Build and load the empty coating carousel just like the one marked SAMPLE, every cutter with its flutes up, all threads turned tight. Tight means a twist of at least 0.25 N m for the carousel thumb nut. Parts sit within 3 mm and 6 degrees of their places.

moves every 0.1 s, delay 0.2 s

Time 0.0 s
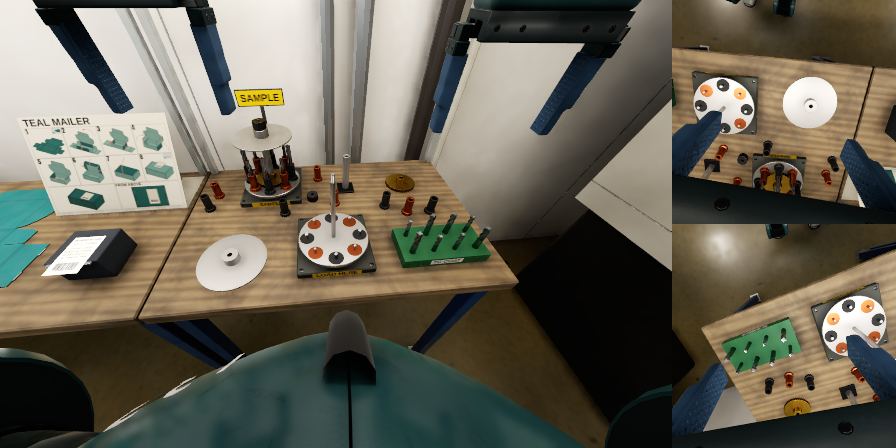C546 R543529314500600500400500505110e600487267 L453524315500600500400500504110e395484267

hold
R500503500 L500503500
R500510500e500509500 L500510500e500509500
R500518500e500518500 L500518500e500518500
R500521500e500522500 L500521500e500522500
R500517500e499520500 L500517500e501520500
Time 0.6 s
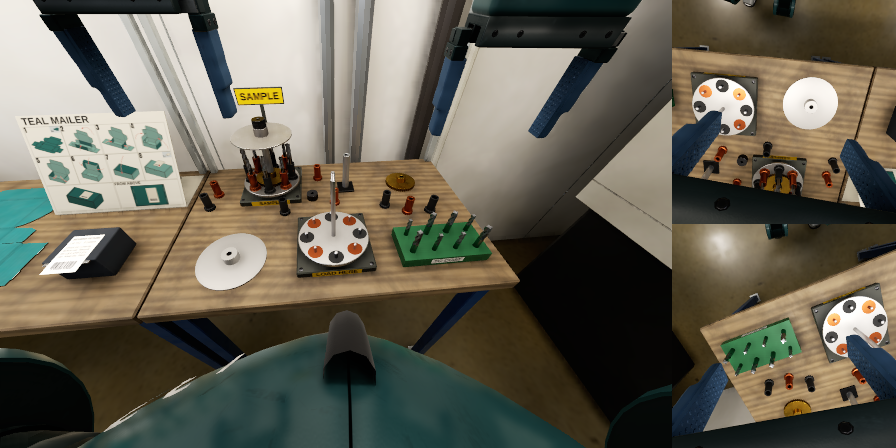C546 R543530314500600500400500505110e600488267 L453525314500600500400500504110e395484268

R500511500e499513500 L500511500e501513500
hold
hold
hold
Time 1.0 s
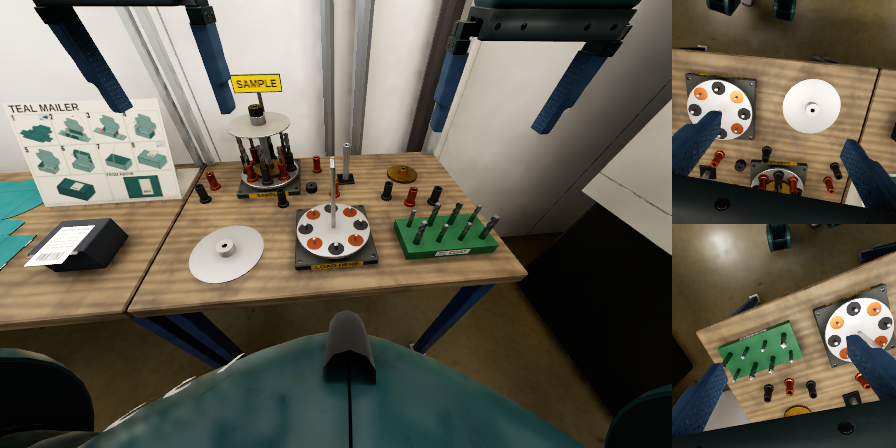C546 R543528314500600500400500505110e600487267 L453524315500600500400500504110e395484267

B507499503
B520496510
B535493517
B546491522
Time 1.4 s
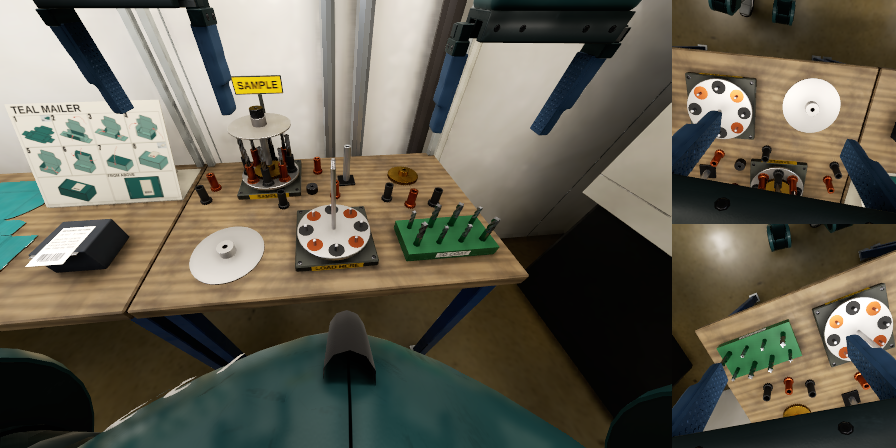C546 R543528314500600501400500505110e600488268 L453524315500600501400500504110e396484269

B553490525
B556489527
B553490525
B545492522
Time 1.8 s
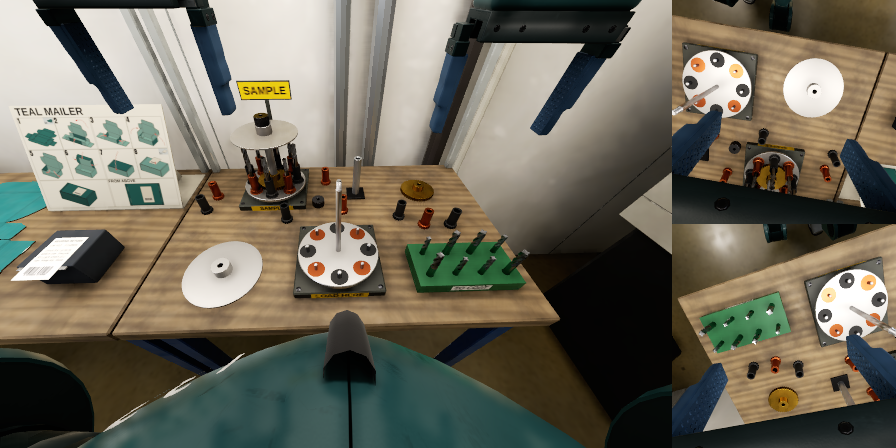C546 R543529314500600501400500505110e600487267 L453524315500600500400500504110e395484268

B533494516
B519496510
hold
hold
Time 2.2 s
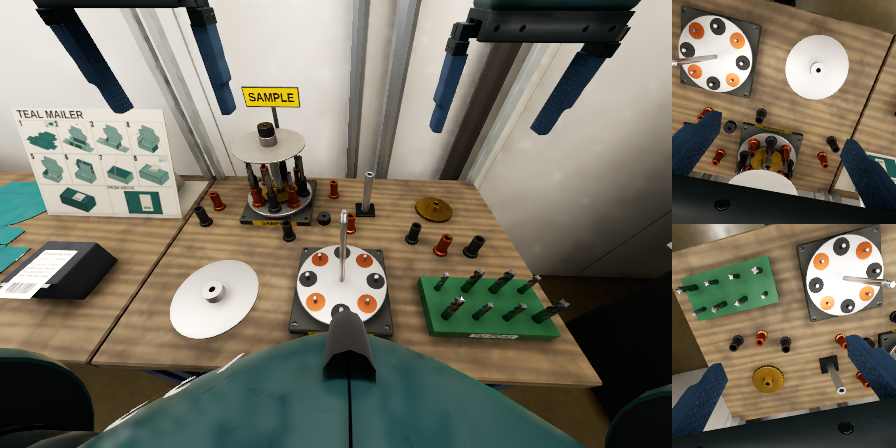C547 R543529314500600500400500505110e600487266 L453524314500600500400500504110e395484267

hold
hold
hold
hold
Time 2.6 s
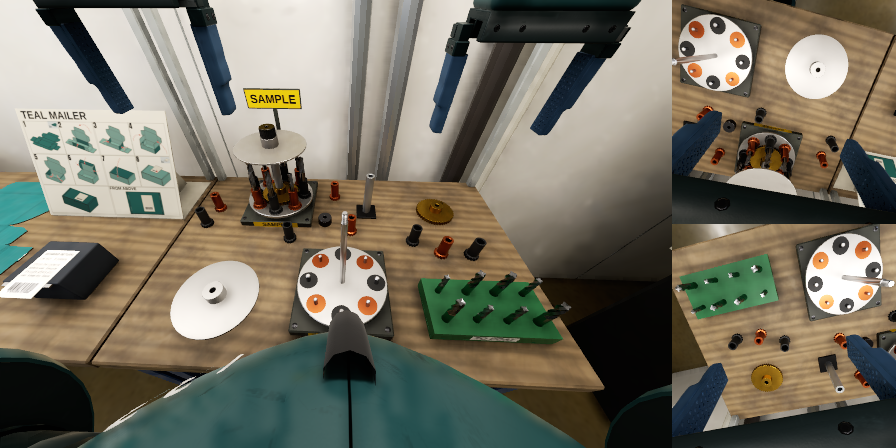C546 R543529314500600501400500505110e600487267 L453524315500600500400500504110e395484268

hold
R506511510497507500460 L490508497500488500460
R513523522494515501460 L481517496500476500460e481514494
R516531529491522502460 L476520496500469500460e476520495
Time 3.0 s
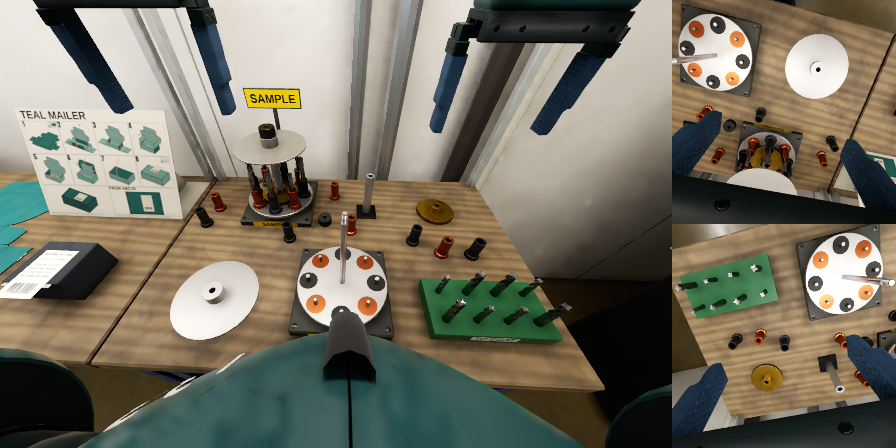C546 R544531316500600499400500509109e600488268 L451526314500600500400500497104e394485267

R518535532490527503460 L475520495500464500460e476521494
R518536533489529504460 L477519494500463500464e478520492
R518536533489532506468 L478519494500462500500e480520492
R517535534489534508500 L479518495500462500500e482520492
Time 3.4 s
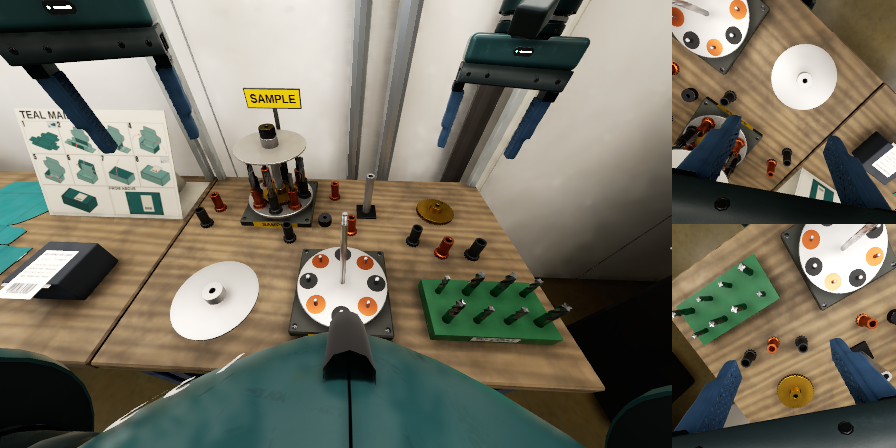C546 R552546329492598485412500547073e599495277 L440534312500600500415500447068e384494264

R516535535490535510500 L480518495500462500500e483522493
R515534536492535511500 L480517495499463500500
R515534537493535512500e509536512 L480516496499463500500e485522492
R516534537495536514500 L480516496500462500500
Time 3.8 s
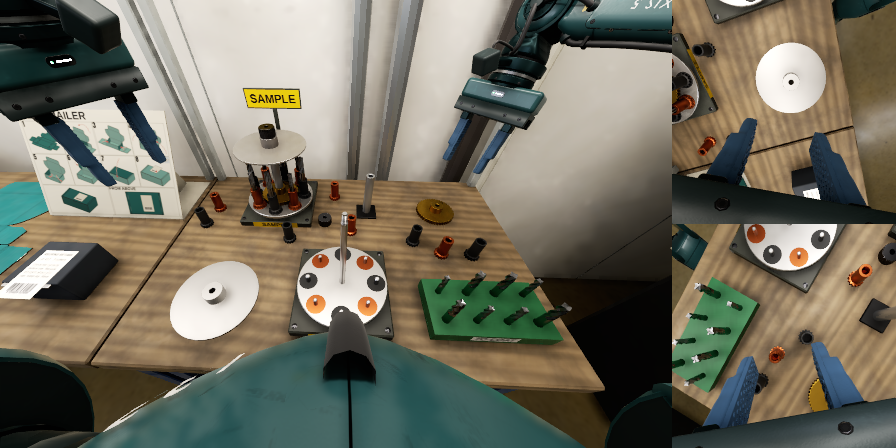C546 R559561345468592480448500585050e600507284 L431542309500600500458500409050e376503260

R516534538497536514500 L481517495500462500500
R515535538499535514500 L481518495500463500500e488524491
R514537537501534514500 L480519495500463500500e488525489
R514540535503532513500 L479519496500462500500
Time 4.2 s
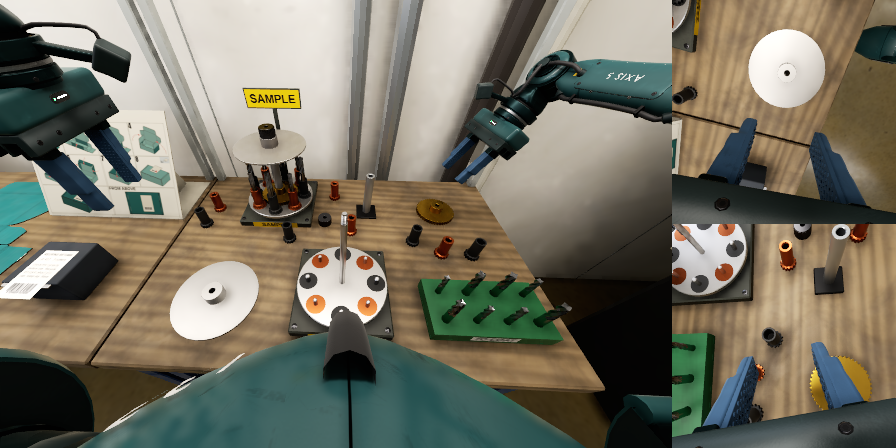C546 R566577361443582500500501600050e604523287 L422550307500600500515500401050e370514256

R514542532504531512500 L479520495500462500500
R511543526505528511500 L479523495500464500500
R508541520505523509500 L480524495499467500500
R504533512504516506500e504518496 L484522496499474501500
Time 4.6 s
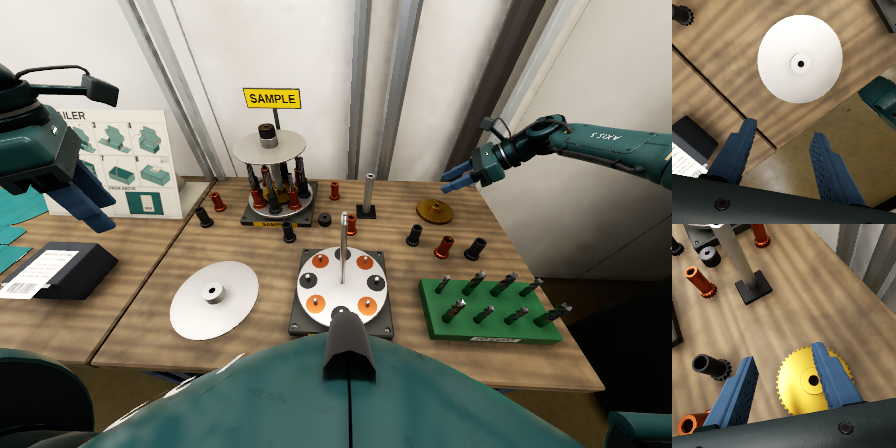C546 R572596375436570532545501589050e609536285 L413559305501600501566500425050e365525250

R501522505503509503500 L490518497500484501500
R500511502502504501500 L495510499500493500500
L499503500500498500500
hold
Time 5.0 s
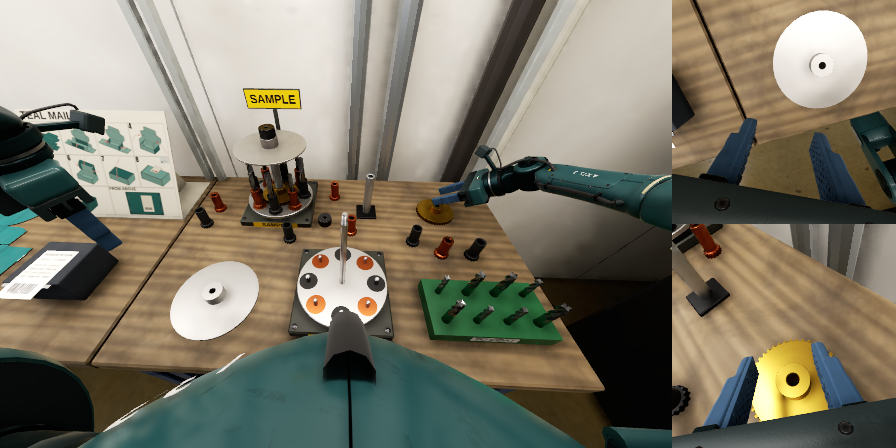C546 R574608378438565545559501581050e610543284 L408567304500600500584500446050e364532246

L500500500
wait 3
R499499499
hold
R500500500
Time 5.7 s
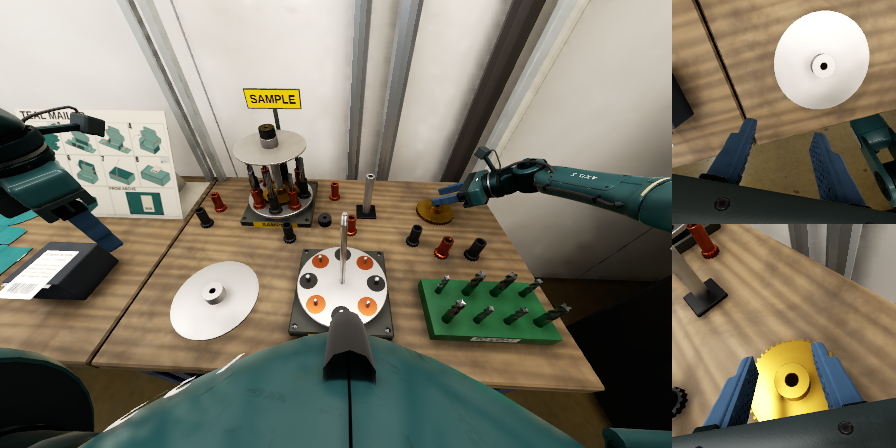C546 R574607378438564545559500581050e610542284 L408567304500600500584500446050e364532246

hold
hold
R502512500
R505523500501500500500
R504523500
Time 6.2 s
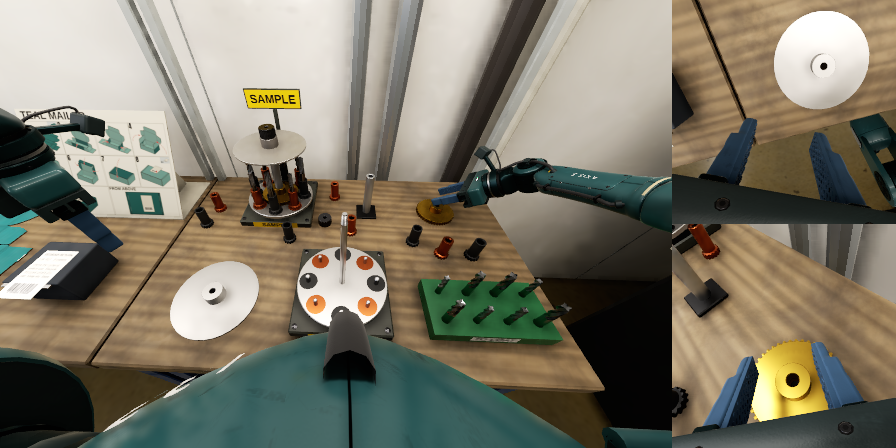C546 R574608378438564545559500581050e610544285 L408567304500600500584500446050e364532246

R501516500
R499508500
R500502500
hold
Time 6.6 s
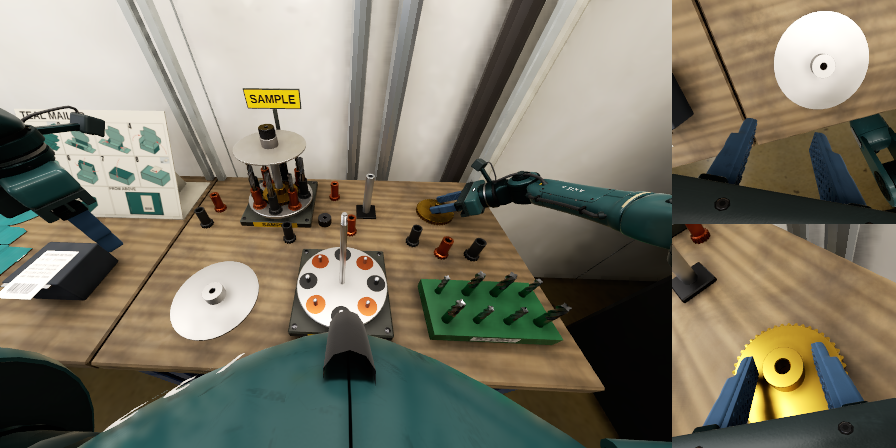C546 R575617378438564545559500581050e608549285 L408567304500600500584500446050e364532246

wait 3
R500500500500500500460
R500500500500500500460
R500500500500500500460
R500500500500500500463
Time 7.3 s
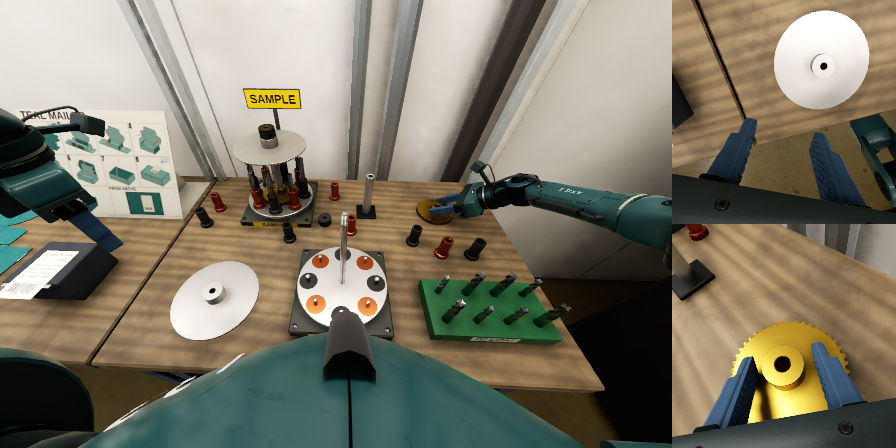C546 R575617378438564546559500581041e608549285 L408567304500600500584500446050e364532246

hold
hold
R499494499
R495484496
R488470490500498500500
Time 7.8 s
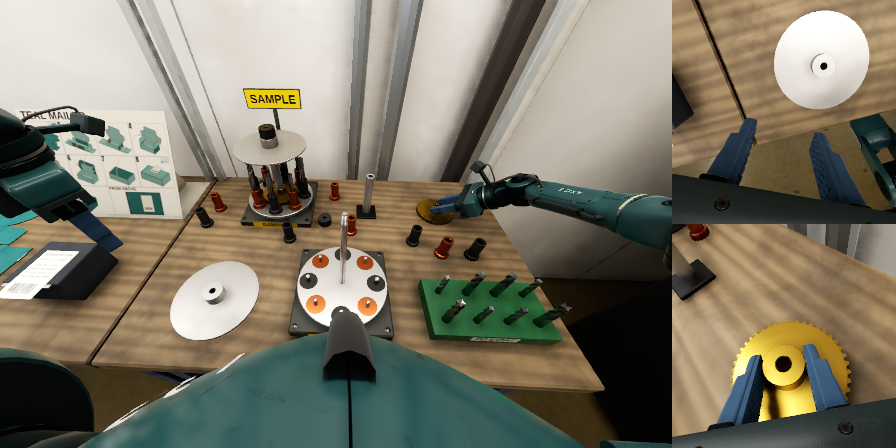C546 R575617377438564545559500581036e609549285 L408567304500600500584500446050e364532246

R480459483501496501500
R476456476501495501500
R474459473501495501500
R472462473501494501500e510474485
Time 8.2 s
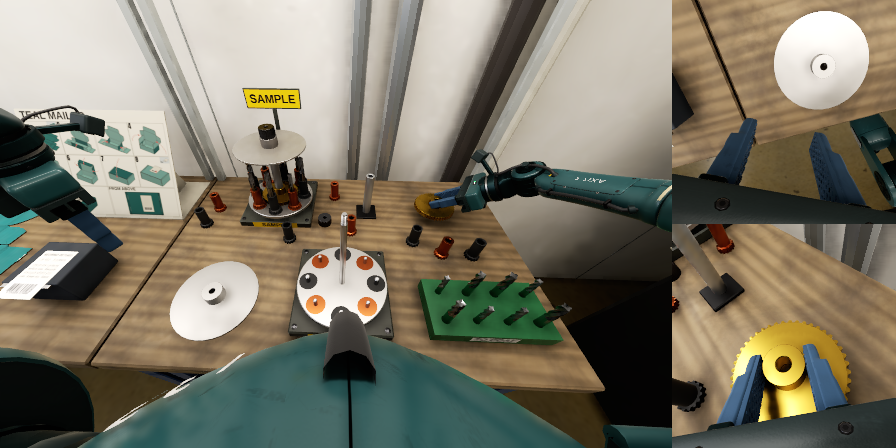C546 R567603370437565542555500583036e615538279 L408567304500600500584500446050e364532246

R471464472500493501500e506476489
R471464472500493501500e505479489
R471464472501493501500e504480489
R471465472501493501500e504485489
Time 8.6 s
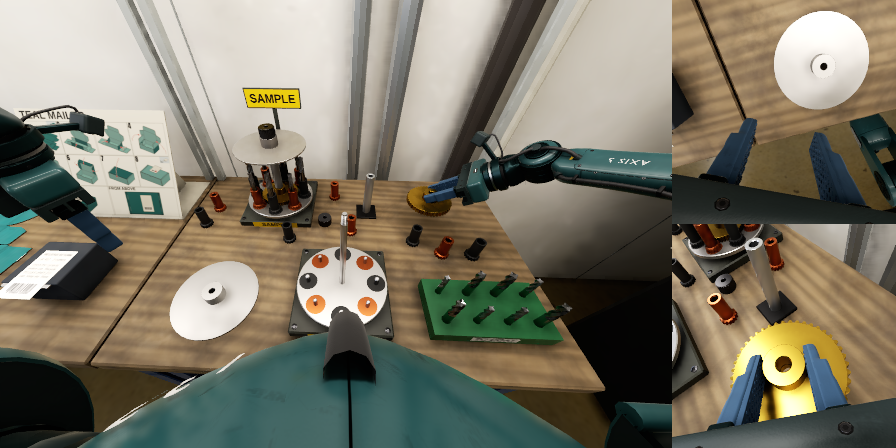C547 R554588358433565536547500588036e618527273 L408567304500600500584500446050e364532246

R470464472500493500500e503489491
R471465472500493500500e502489492
R472465472501493501500e500485493
R471465471501493501500e498484494
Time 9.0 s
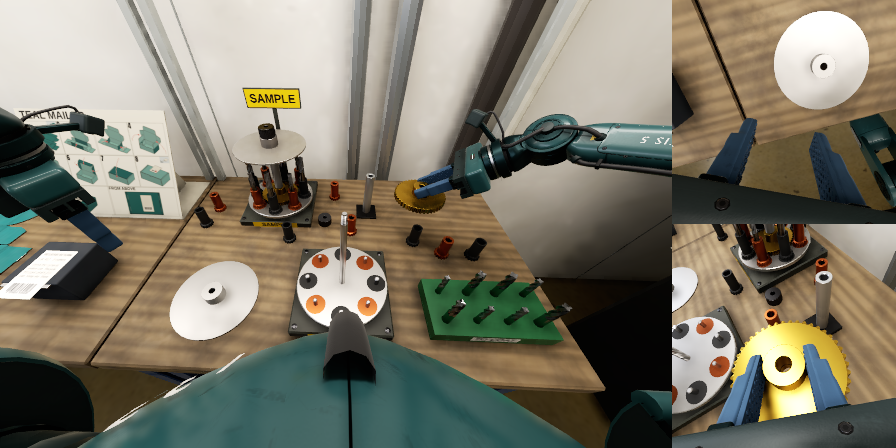C546 R541574346430565528537500593036e619520269 L408567304500600500584500446050e364532246

R471465472500494501500e497484495
R472466473500494501500e496483496
R473467474501495501500
R477472477500496501500
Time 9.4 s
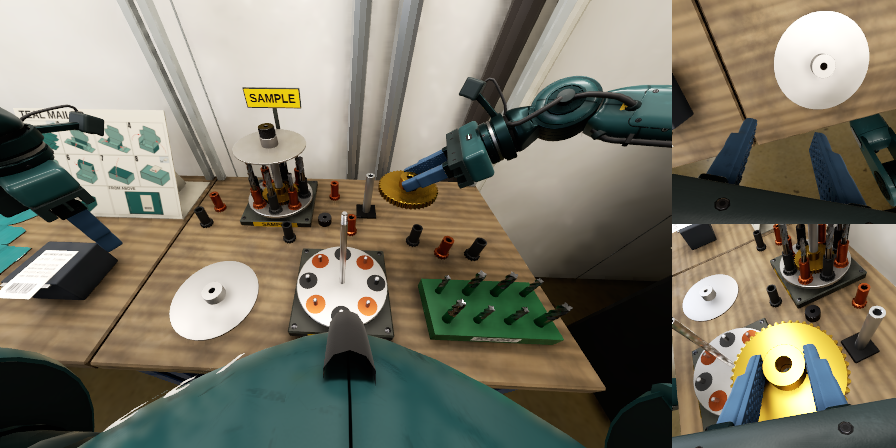C546 R528559334427565521528500596036e618512267 L408567304500600500584500446050e364532246

R484479483
R491487490500499501500
R497493496
hold
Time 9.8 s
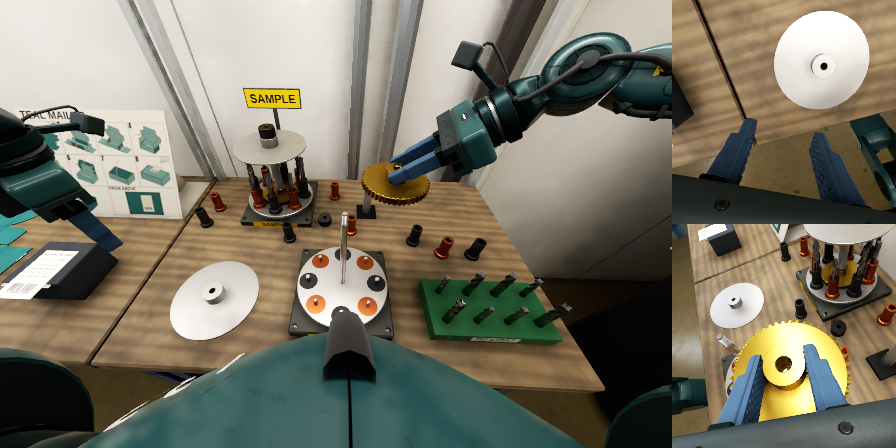C546 R520551326426564518524500597036e616508266 L408567304500600500584500446050e364532246

hold
hold
R489498491
R476499482
R467499475
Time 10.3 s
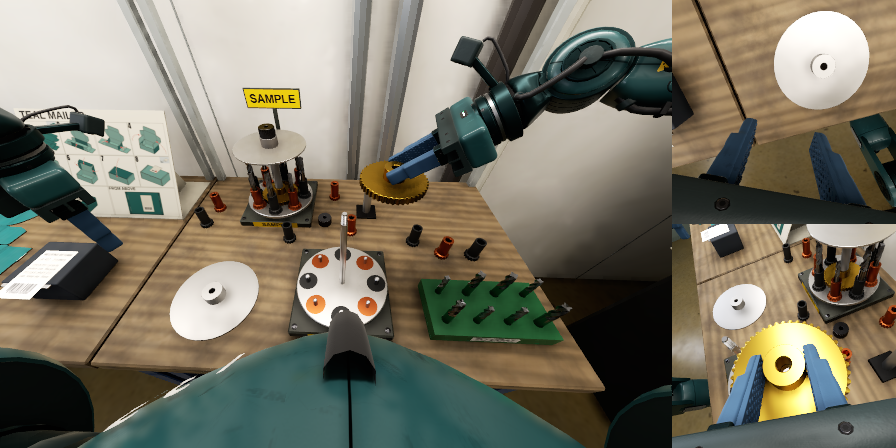C546 R519551326426564519524500597036e616507266 L408567304500600500584500446050e364532246

R465499474e479474505
R471500478e479475504
R480500483501500500500e483483503
R488501489
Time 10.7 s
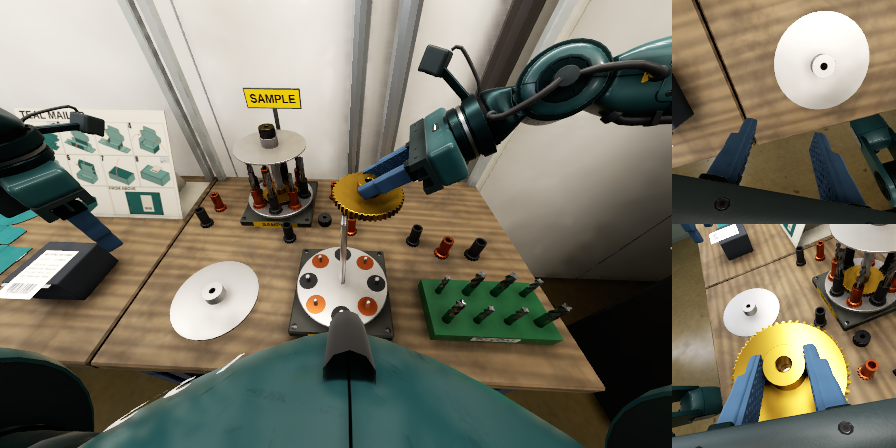C546 R505551316425564518524500597036e608497269 L408567304500600500584500446050e364532246

R494503494500500500500
R497505497
R499507499
R501508500
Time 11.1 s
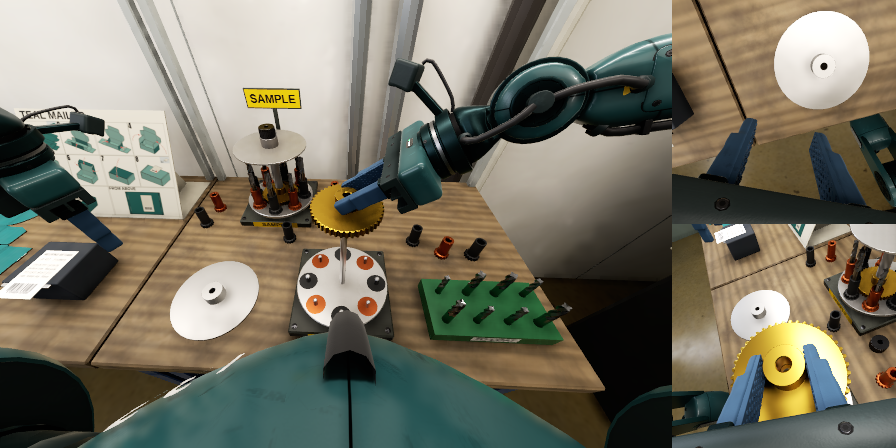C546 R500554311426565519524500597036e604493270 L408567304500600500584500446050e364532246

R501508500
R501508499
R501508499
R501511499
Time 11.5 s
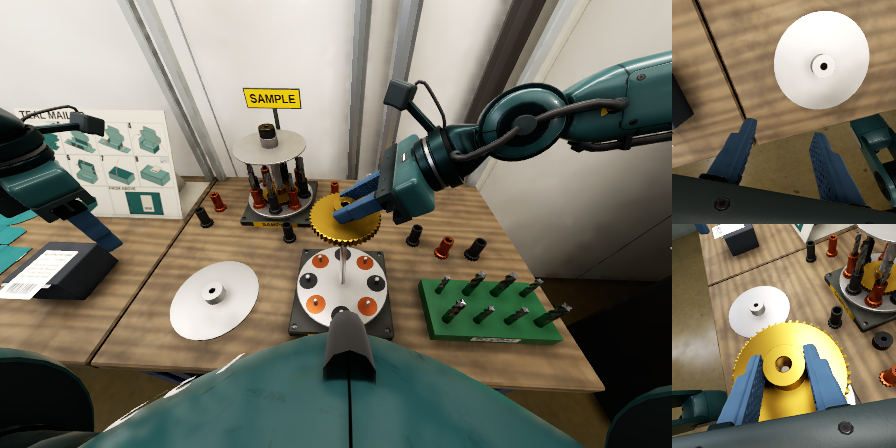C546 R499558312426565519524500597036e603494272 L408567304500600500584500446050e364532246

R501517500
R501523500
R501527500
R501529500
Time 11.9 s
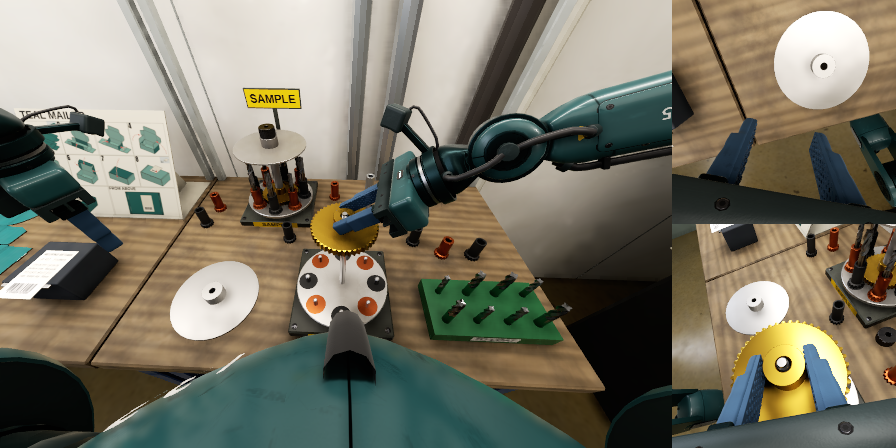C546 R499566311426565518524500597036e600495275 L408567304500600500584500446050e364532246

R501530500
R501530500
R502530501
R501530500
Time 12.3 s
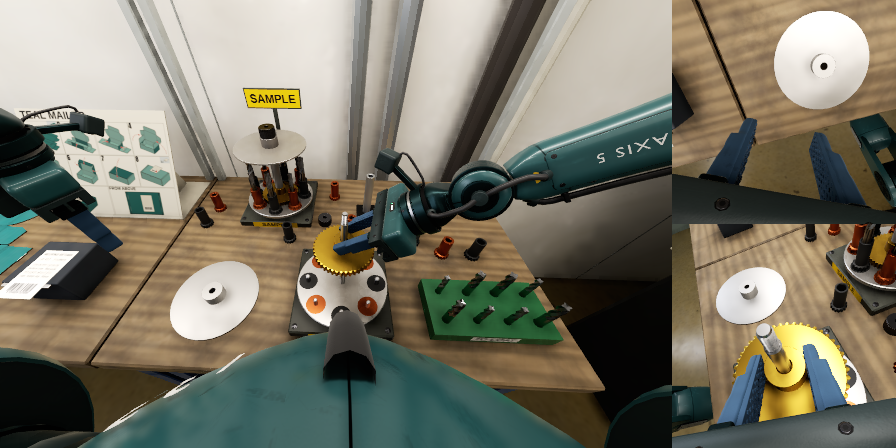C546 R499580311426564518524500597035e595498283 L408567304500600500584500446050e364532246

R502530500
R502529501
R501528501e495523514
R502523500e500523510
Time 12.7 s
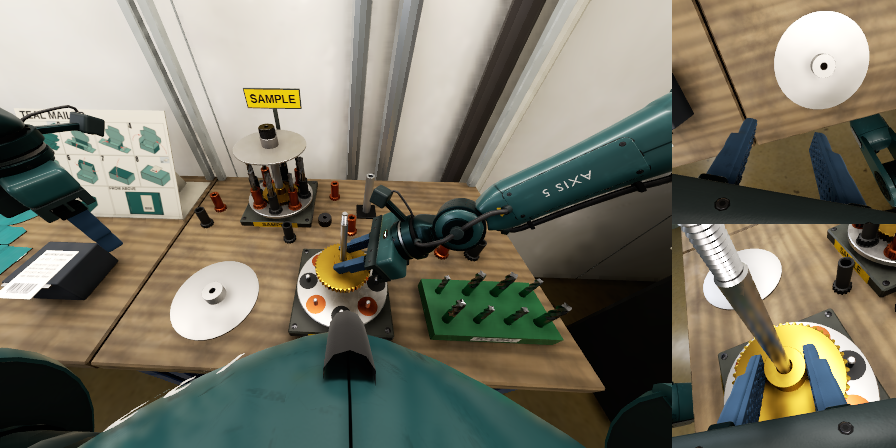C546 R499595311426564518524500597035e589505291 L408567304500600500584500446050e364532246

R502516500e502517506
R501510501
R501505501
hold
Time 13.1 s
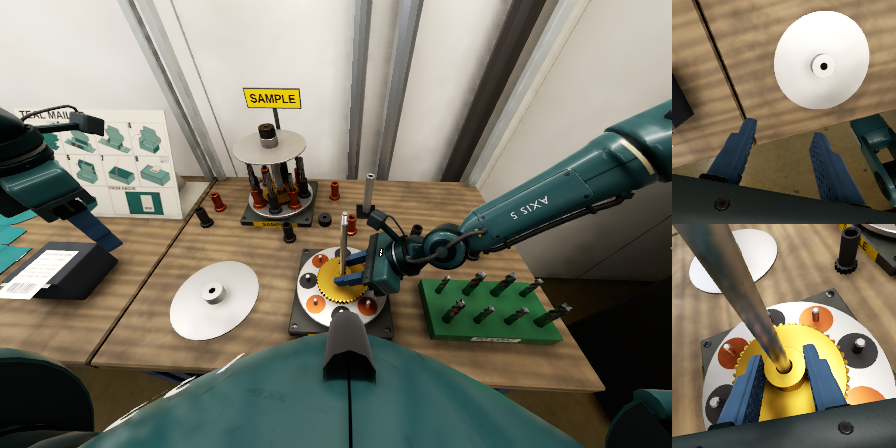C546 R500605311426565518524500597035e589513295 L408567304500600500584500446050e364532246

hold
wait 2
R502503500
R502504500
R502505501
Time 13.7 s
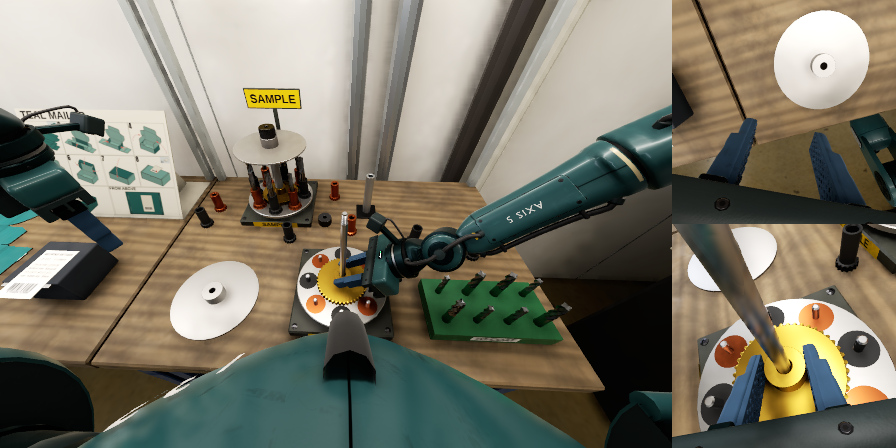C546 R499605312425564518524500597035e589514295 L408567304500600500584500446050e364532246

hold
hold
hold
R501498501500500500500
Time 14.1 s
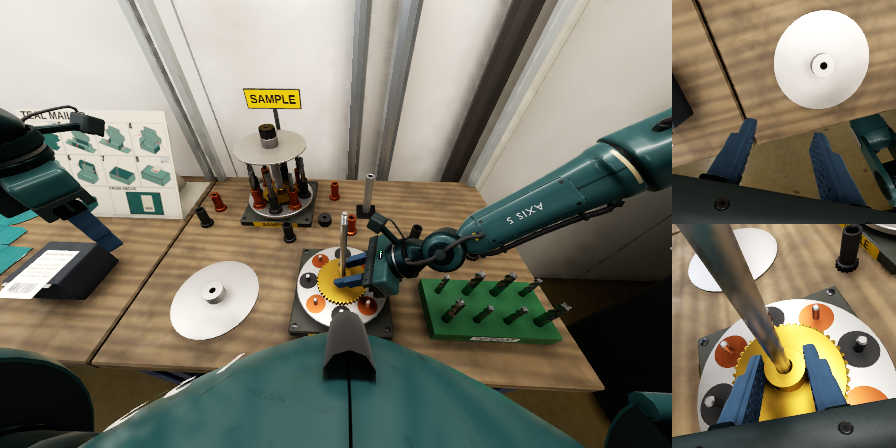C546 R499605312425564518523500597035e590514295 L408567304500600500584500446050e364532246

hold
hold
hold
R501498500
hold
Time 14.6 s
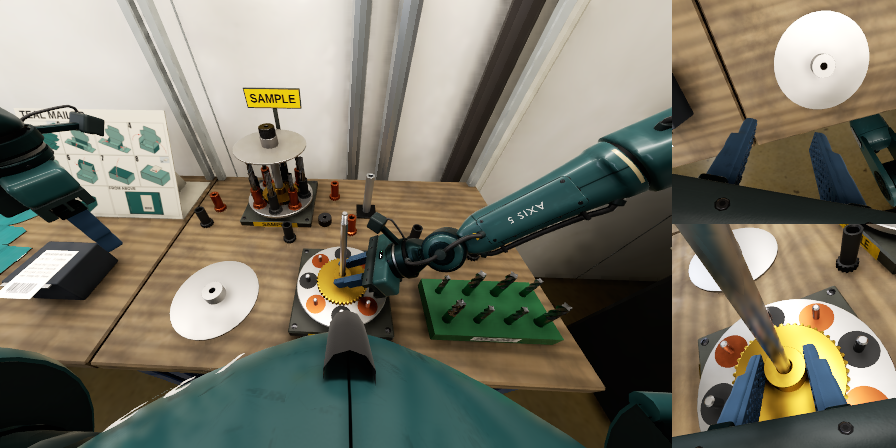C546 R499605311425564518523500597035e590514295 L408567304500600500584500446050e364532246

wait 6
R500500500500500500513
hold
hold
hold
L500500500
hold
hold
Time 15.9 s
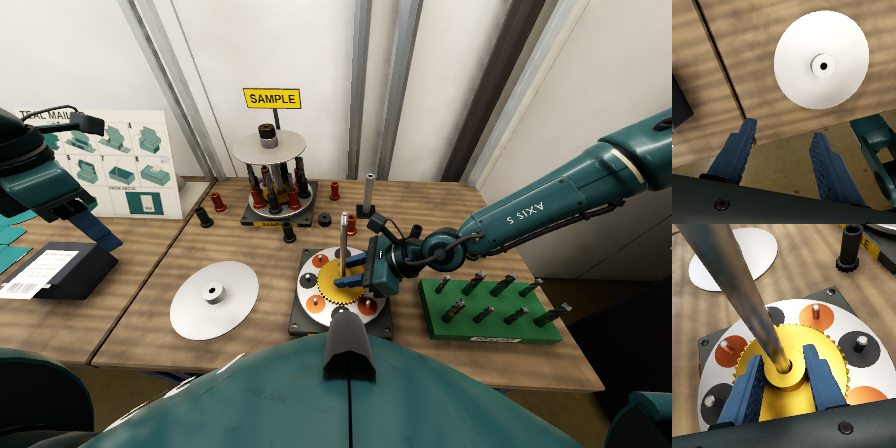C546 R499605312425563518523499597043e590514295 L408567304500600500584500446050e364532246

hold
R502500498
R510496497500501499500
R518490496
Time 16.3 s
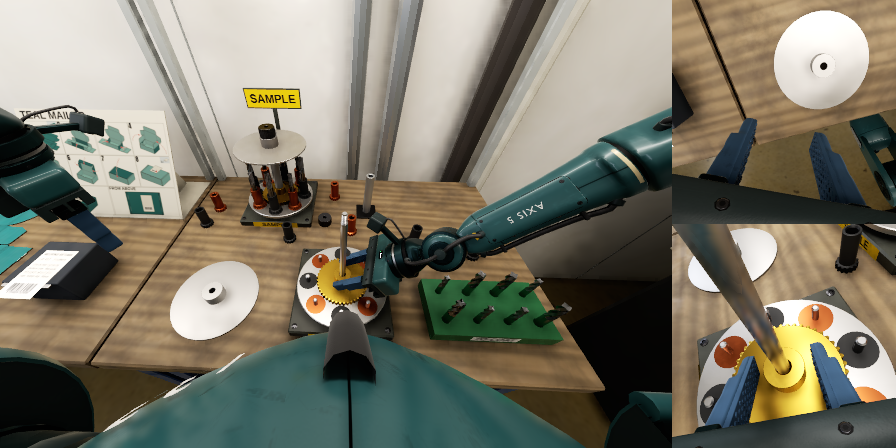C546 R500605311425564518523500597048e590514294 L408567304500600500584500446050e364532246

R521479498
R519470503
R513471520
R508479538e524522488
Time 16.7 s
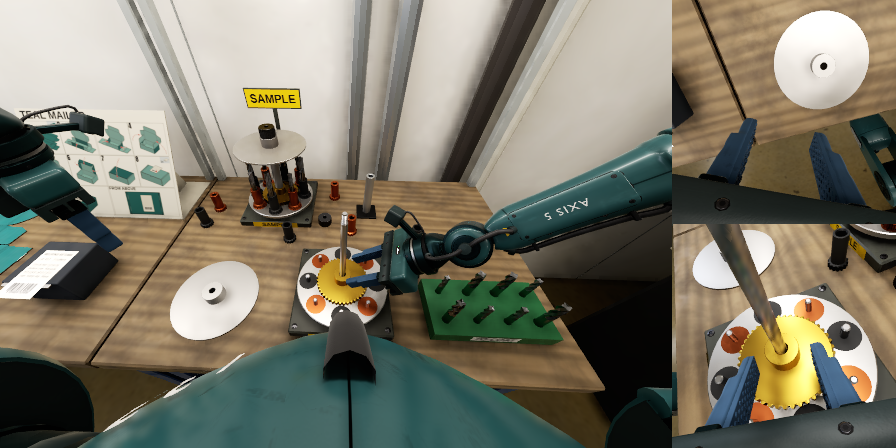C546 R508596311426564519524499597048e601510285 L408567304500600500584500446050e364532246

R508484548e515526497
R507486548e505524504
R507486549e497519509
R507487549e493514511
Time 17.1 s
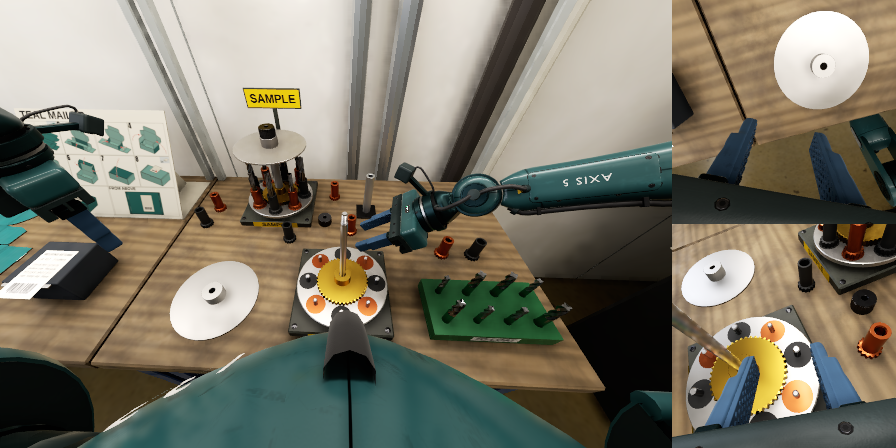C546 R512588330426564519524500597048e609520283 L408567304500600500584500446050e364532246

R506488549e489513514
R506488549500500500500e485511516
R507489549e481510518
R507491550e477510519
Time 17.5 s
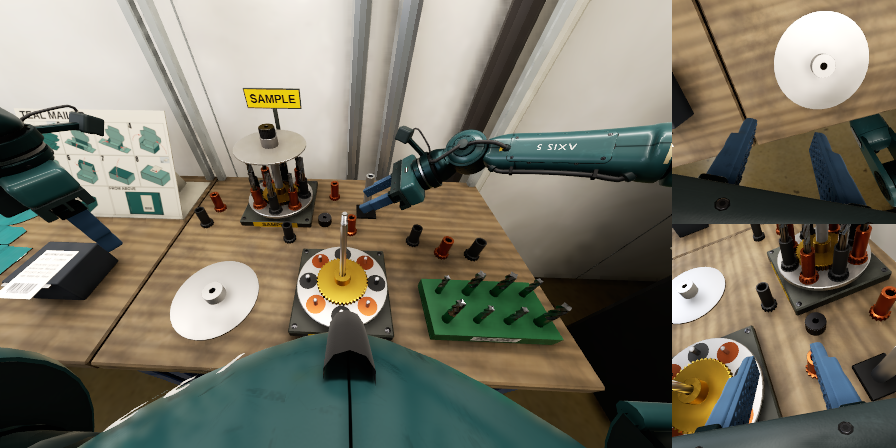C546 R515583352426565518524500597048e604526289 L408567304500600500584500446050e364532246

R506494547e474511520
R506496543e474511517
R505502533e477510514
R503507521
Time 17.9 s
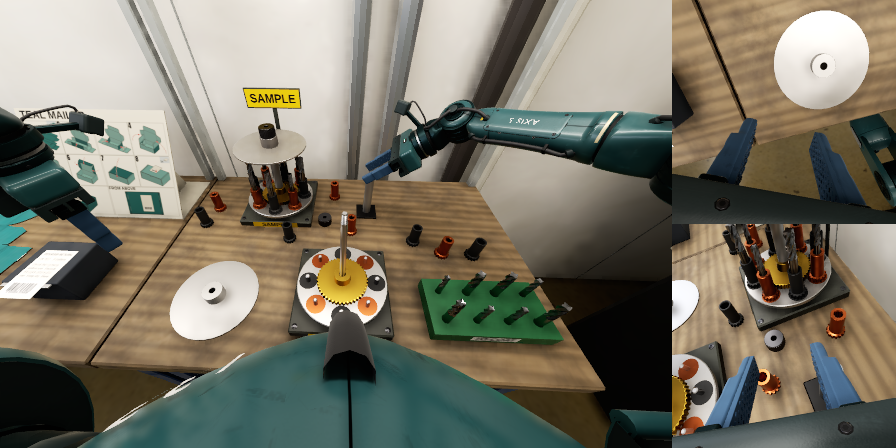C546 R518580372426565518524500597048e593531297 L408567304500600500584500446050e364532246

R502506510
hold
hold
hold
